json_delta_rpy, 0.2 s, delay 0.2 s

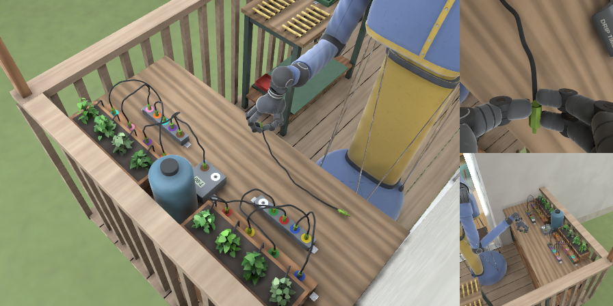R 568 -291 927, 24 -9 -97, 74 -62 25, 6, tips 0 -16 157, 15 9 160, -15 15 160. Base. Camera 1377 342 2195, -41 -41 -81, -70 71 0

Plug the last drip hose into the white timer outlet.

{"arm": {"position": {"x": 1.1, "y": -27.0, "z": 4.8}, "rotation": {"roll": 1.8, "pitch": -6.9, "yaw": -10.1}, "grip": 0.00}}
